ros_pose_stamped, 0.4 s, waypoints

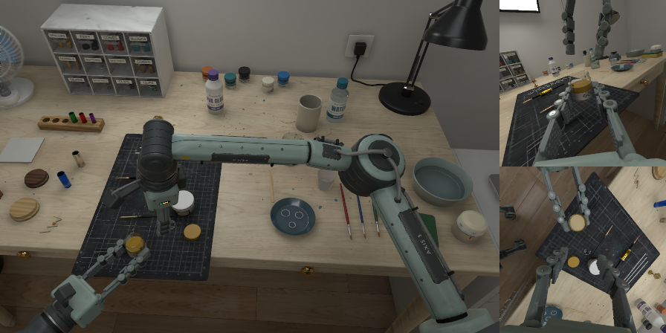R 659 -56 145, 25 4 -97, 92 -31 23, 60. L 666 15 68, 18 -98 0, -98 -18 0, 37. Camera 234 84 755, 49 -45 -75, -67 -74 1
right_pose: {position: {x: 0.6590, y: -0.0558, z: 0.1448}, orientation: {x: 0.801, y: 0.585, z: 0.116, w: 0.058}}
right_gripper: {position: 0.0597}
left_pose: {position: {x: 0.6663, y: 0.0150, z: 0.0678}, orientation: {x: 0.542, y: -0.454, z: 0.542, w: 0.454}}
left_gripper: {position: 0.0369}

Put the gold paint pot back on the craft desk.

right_pose: {position: {x: 0.6618, y: -0.0107, z: 0.1443}, orientation: {x: 0.947, y: 0.239, z: 0.214, w: 0.014}}
left_pose: {position: {x: 0.6660, y: 0.0147, z: 0.0684}, orientation: {x: 0.541, y: -0.458, z: 0.541, w: 0.452}}
left_gripper: {position: 0.0004}
